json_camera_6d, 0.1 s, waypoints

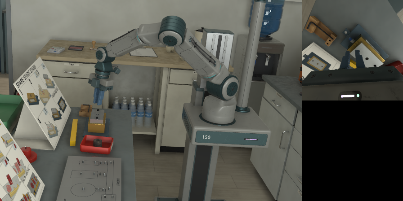R -244 5 1774, -20 92 33, 77 36 -52, 14. Base. Camera 734, 9 -94 -34
{"arm": {"position": [-0.244, 0.005, 1.774], "rotation": [0.600, -0.149, 0.786, 0.774, 0.355, -0.524], "gripper": 0.014}, "base": [0.000, 0.000, 0.000]}

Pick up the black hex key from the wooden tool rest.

{"arm": {"position": [-0.250, -0.008, 1.796], "rotation": [-0.034, -0.335, 0.942, 0.962, 0.244, 0.122], "gripper": 0.014}, "base": [0.000, 0.000, 0.000]}
